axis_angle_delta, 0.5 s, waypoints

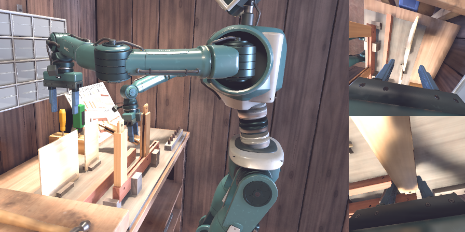R 470 -184 856, -13 0 -99, 0 -100 0, 50. L 580 180 1054, 0 0 -100, 100 0 0, 64. Base. Camera 51 1006 1279, 19 -95 -24, -98 -21 5

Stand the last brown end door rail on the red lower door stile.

right position: -3.5 0.7 2.6; rotation: 0.00 -1.00 0.01 33.4; gripper: 4.0
left position: 0.0 0.0 0.0
base: 0.0 0.0 0.0
